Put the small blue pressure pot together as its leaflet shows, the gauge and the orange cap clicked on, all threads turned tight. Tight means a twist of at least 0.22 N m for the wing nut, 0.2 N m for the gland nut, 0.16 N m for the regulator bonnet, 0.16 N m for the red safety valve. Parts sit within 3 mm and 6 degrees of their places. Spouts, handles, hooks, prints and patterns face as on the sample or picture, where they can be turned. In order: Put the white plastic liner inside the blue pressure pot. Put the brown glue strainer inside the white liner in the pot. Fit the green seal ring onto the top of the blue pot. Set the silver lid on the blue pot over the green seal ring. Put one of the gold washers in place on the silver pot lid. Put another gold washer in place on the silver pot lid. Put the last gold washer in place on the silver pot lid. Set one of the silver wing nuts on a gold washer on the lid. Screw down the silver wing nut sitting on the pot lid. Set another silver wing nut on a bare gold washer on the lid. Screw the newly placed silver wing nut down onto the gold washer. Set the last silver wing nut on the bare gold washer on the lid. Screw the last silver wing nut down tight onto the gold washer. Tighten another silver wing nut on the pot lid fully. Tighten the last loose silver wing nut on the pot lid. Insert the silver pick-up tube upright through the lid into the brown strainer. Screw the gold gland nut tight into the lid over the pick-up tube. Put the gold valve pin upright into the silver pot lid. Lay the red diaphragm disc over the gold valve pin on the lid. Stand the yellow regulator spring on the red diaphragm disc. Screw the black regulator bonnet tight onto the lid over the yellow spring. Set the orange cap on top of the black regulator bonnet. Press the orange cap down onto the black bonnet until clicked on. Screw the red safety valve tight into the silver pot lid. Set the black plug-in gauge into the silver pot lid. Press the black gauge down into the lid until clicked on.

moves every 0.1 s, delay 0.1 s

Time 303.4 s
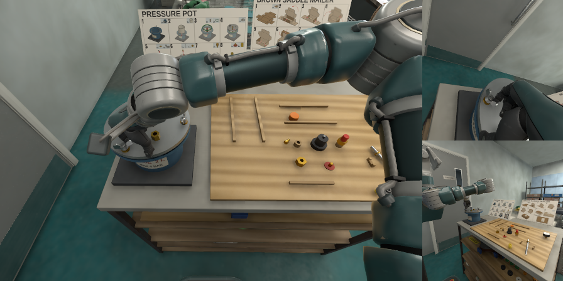C552 R458588315500600500416500554033t515516624i513586625m506543574r490540566l479539559e562529313 E500552

R478500483499505500500i503491500
R473501489498504500500i503493500
R473501498499503500500
R487501512500504500500i501505501
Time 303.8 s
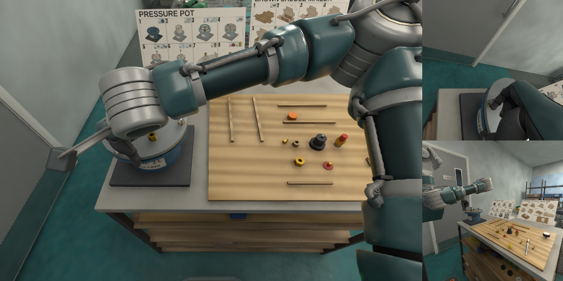C552 R450588311500600500423500564025t515516624i515569624m506543574r490540566l479539559e548526315 E500552

R502502518500506500500i500506501
R513501514500507500500i500507501
R517500506500507500500i499507501
R517500495500507500500
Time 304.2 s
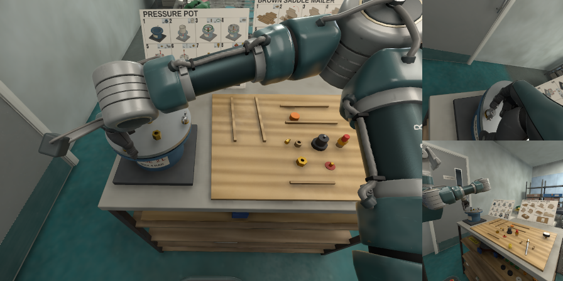C552 R452588317500600500429500571029t515516624i517577625m506543574r490540566l479539559e553527315 E500552

R514500486500507500500i498501500
R505500480500507500500i498497500e495492498
R495501478500507499500i499494500
R485501481500506499500i500491500
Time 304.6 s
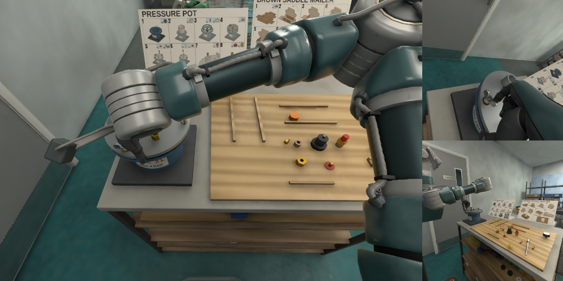C552 R456588312500600500437500578033t515516624i513585626m506543574r490540566l479539559e551524314 E500552

R478500487499506500500i502490500
R473500494499505500500i503491500
R472501499499503500500
R476501504499501501500
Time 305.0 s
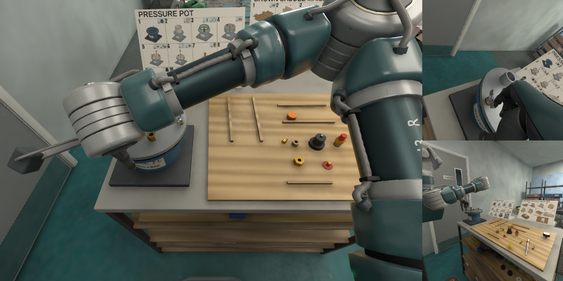C552 R451588312502600501450500587026t515516624i514572625m507543574r490540566l479539559e539523313 E500552

R482501507498501502500i502505500
R491501505499501502500i501512501
R499501501499502502500i501519502e513499500
R504500494499503502500i501523503
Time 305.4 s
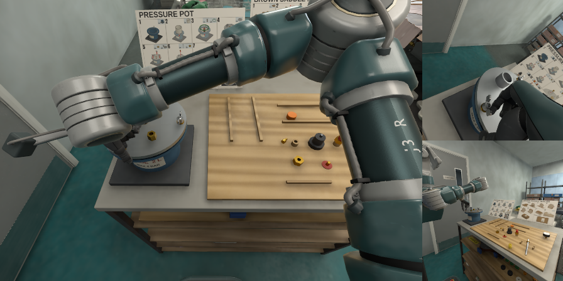C552 R450588316502600500456501590020t515516624i516559622m507543574r490540566l479539559e538523315 E500552

R506500488500504501500i501526503
R502501483500504501500i501525502
R495502481500504500500i501520501
R485502485499502500500i501514500
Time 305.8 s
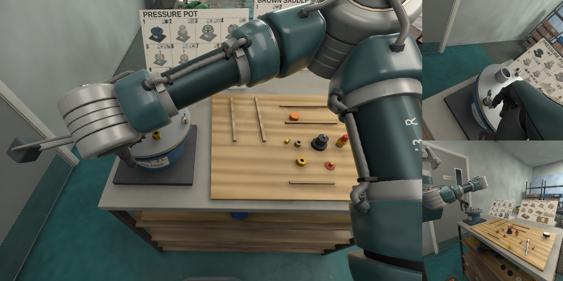C552 R455588311500600500464500593030t515516624i515580625m506543574r490540566l479539559e540522314 E500552

R477501490499501500500
R474501499i505505501e482510502
R472502506499498501500i505504501e488518505
R476502512i505507501e500518506
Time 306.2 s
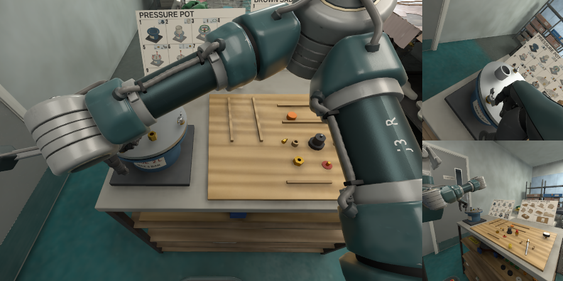C552 R450588310502600501470500595031t515516624i513580625m506543574r490540566l479539559e532522314 E500552

R480503514i505512501e507511504
R482503510i504519501
Ri504527502
Ri504532502
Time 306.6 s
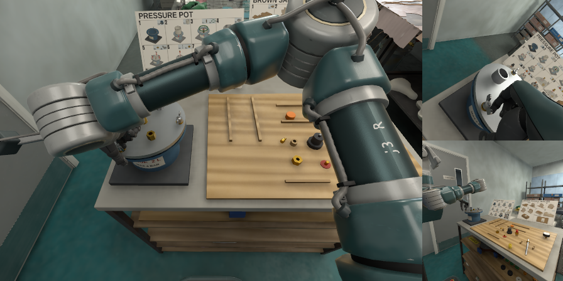C552 R448588316503600500471500596021t515516624i516562623m507543574r490540566l479539559e531526316 E500552

Ri505535502
Ri505539501
Ri506542500
Ri507544499
Ri507547498
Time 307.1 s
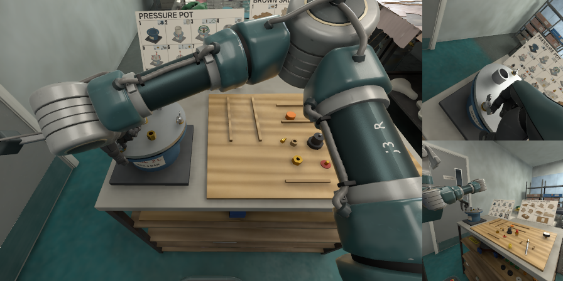C552 R448588316503600500470501595021t515516624i516562623m507543574r490540566l479539559e531526316 E500552

R483501501i508546498
R487501498500497502500
R491500496500498501500i509545498
R495499495500499501500i510541498
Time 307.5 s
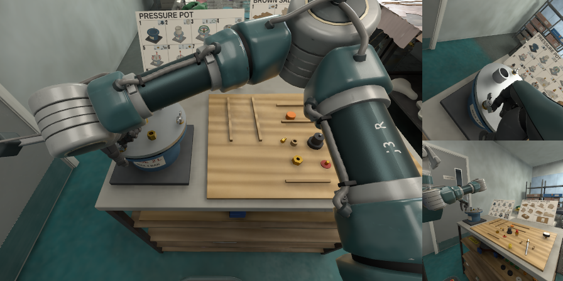C552 R449588314503600501470500595024t515516624i515568624m507543574r490540566l479539559e532526316 E500552

R497496496i511537497
R497492498500498501500i512533496
R496487499
R496486498i506515498
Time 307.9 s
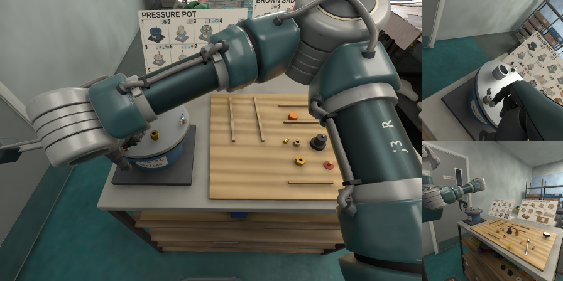C552 R452585311503600501472500596041t515516624i522601624m506543574r490540566l479539559e535524315 E500552

R501489497i492479503
R503494497i490472503
Ri493476501
Ri498489500
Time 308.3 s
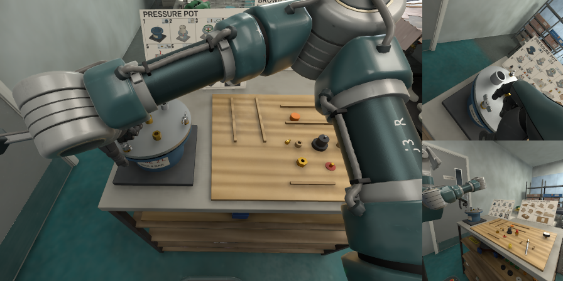C552 R453582311503600501470500596035t515516624i517588625m506543574r490540566l479539559e538522314 E500552

hold
hold
hold
R501500504500499501500
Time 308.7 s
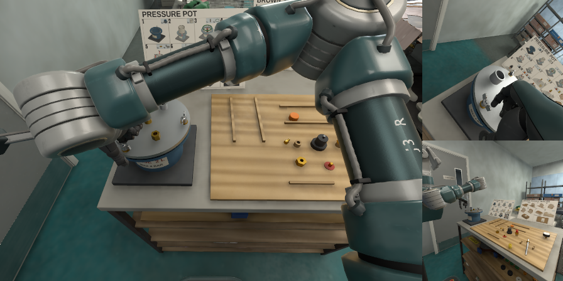C552 R453582311503600501470500595029t515516624i515578625m506543574r490540566l479539559e538522314 E500552

R502501509
R503501510500499502500
R502500507500498502500
R501500503
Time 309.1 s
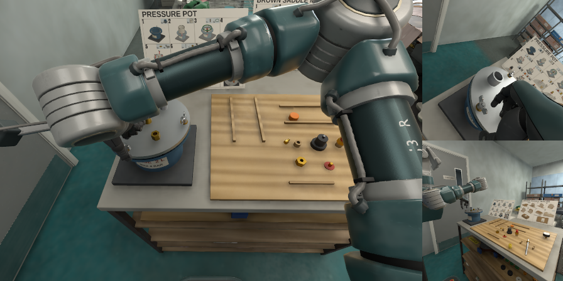C552 R454582315500600500468500595029t515516624i515578625m506543574r490540566l479539559e542524315 E500552

R500500500
hold
hold
R499506499
R499512499
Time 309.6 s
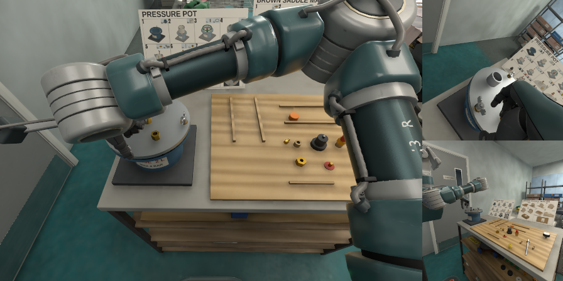C552 R454582315500600501468500595029t515516624i515578625m506543574r490540566l479539559e543524315 E500552

R499514499
R500512499
R500507498
hold
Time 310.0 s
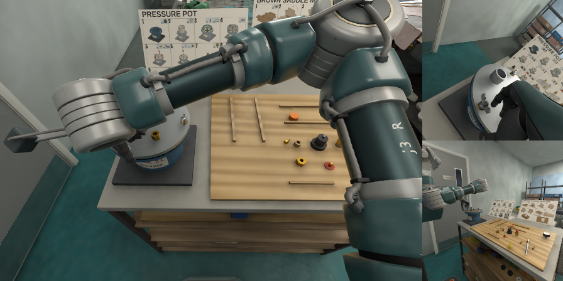C552 R454588315500600500468500595029t515516624i515578625m506543574r490540566l479539559e542528316 E500552

hold
hold
R500500495
R501500490e499496499
R499500485
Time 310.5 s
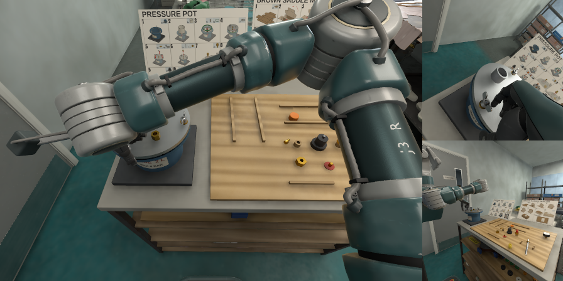C552 R454588314500600500468500595029t515516624i515578625m506543574r490540566l479539559e542527315 E500552

R494500483
R486500486
R480500491i501497500
R477500501i502497500
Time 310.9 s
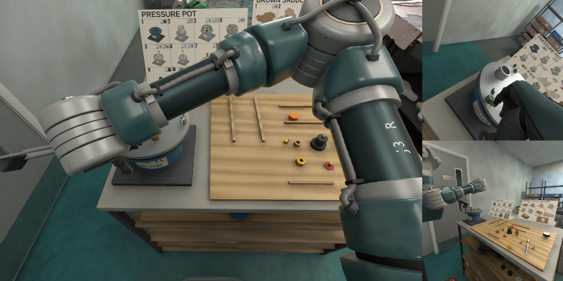C552 R453588309501600501469499595030t515516624i513579625m506543574r490540566l479539559e537526315 E500552

R480501512499499500500i502500500
R492501518i502503500
R506501520i501505501
R516500513i500506501e520499501
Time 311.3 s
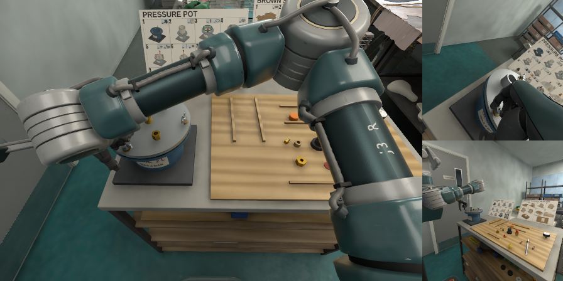C552 R447588313500600500468500595027t515516624i516573625m506543574r490540566l479539559e534528316 E500552

R521500502
R518500491i499504500
R512500483i498501500
R501500480
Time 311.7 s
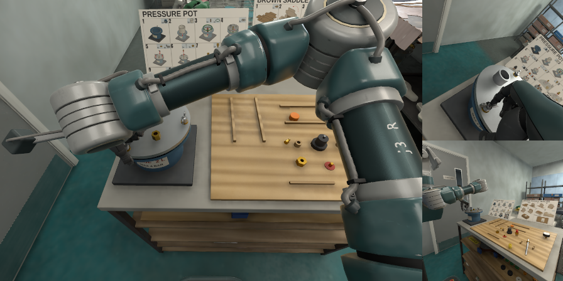C552 R454588314500600500467500595032t515516624i516583626m506543574r490540566l479539559e541527315 E500552

R490500481i499494499
R481500488i500491499
R476500495i503488500
R477500495i503488500
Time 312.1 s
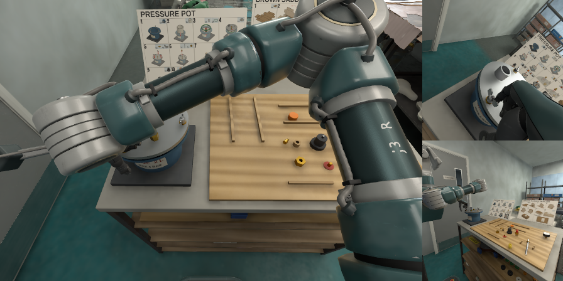C552 R451588310501600501471500596033t515516624i512584625m506543574r490540566l479539559e533526315 E500552

Ri503489500
Ri504490499
Ri504490499
Ri504490499
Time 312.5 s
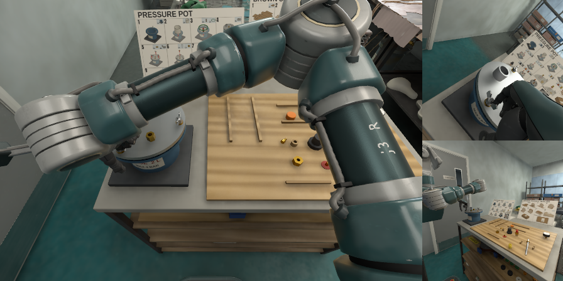C552 R449588310502600501474499596030t515516624i513579625m506543574r490540566l479539559e529526314 E500552

Ri504492500
Ri504493500
R481501492
R485500494499493502500i505494500
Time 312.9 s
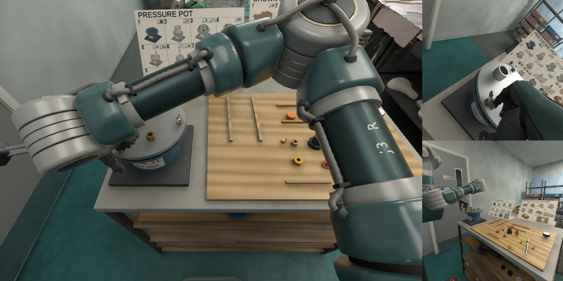C552 R449588311503600501475499597028t515516624i513575625m506543574r490540566l479539559e529526314 E500552

R489500495499494502500i505495500
R493499497499496501500i505496500
R497498499499497501500i505497500e513497500
R498494500500497501500i506498500
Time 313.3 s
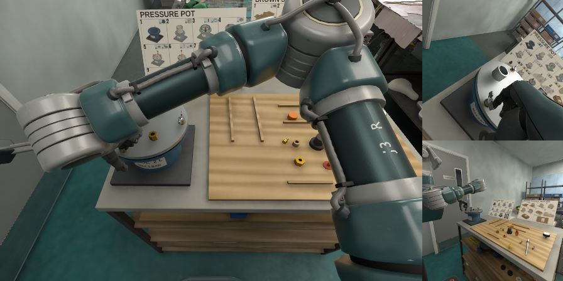C552 R451588312503600501476500597027t515516624i514573625m506543574r490540566l479539559e533525314 E500552

R499489499
R498485498500497502500i505501500
R496485498
R498492498i501502500
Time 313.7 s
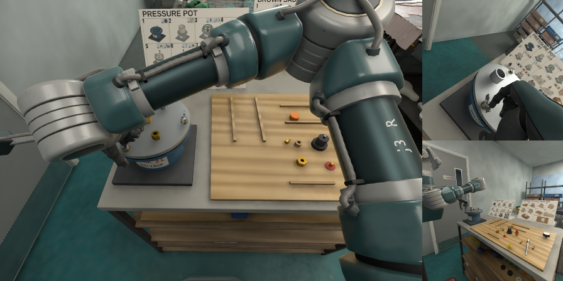C552 R452584312502600501474499597027t515516624i519573625m506543574r490540566l479539559e536523314 E500552

R501497500i497503500
Ri496503500
Ri496502500
hold
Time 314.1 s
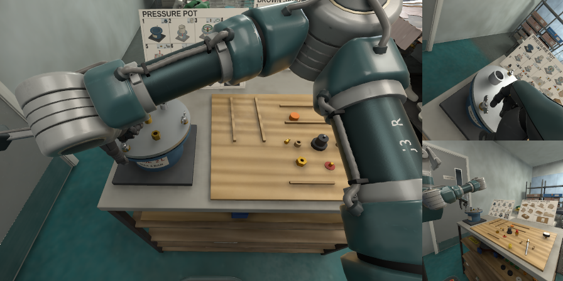C552 R453583312502600501474499596028t515516624i516576625m506543574r490540566l479539559e537523314 E500552

hold
R502499500500498500500
R505499501500496501500
R506498502499496501500
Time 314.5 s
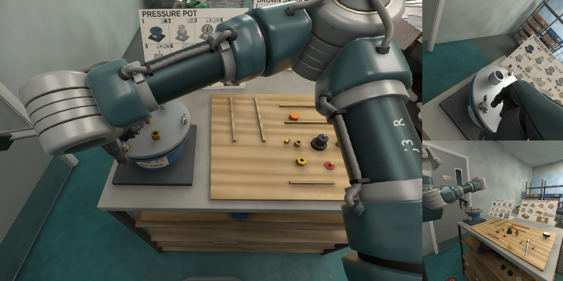C552 R453583313502600501472499596029t515516624i515577625m506543574r490540566l479539559e539523314 E500552

R505498501499497501500
R503499500
hold
hold
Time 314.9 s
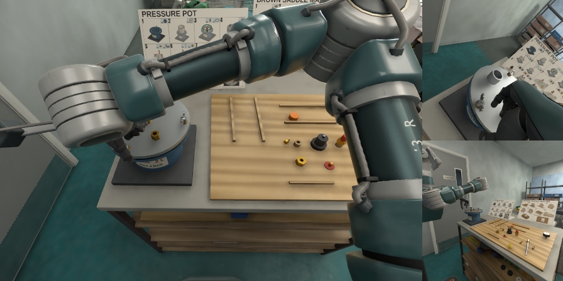C552 R455582313500600500468500595029t515516624i515577625m506543574r490540566l479539559e543524315 E500552

hold
R499507499
R499513499
R499514499
R500512499
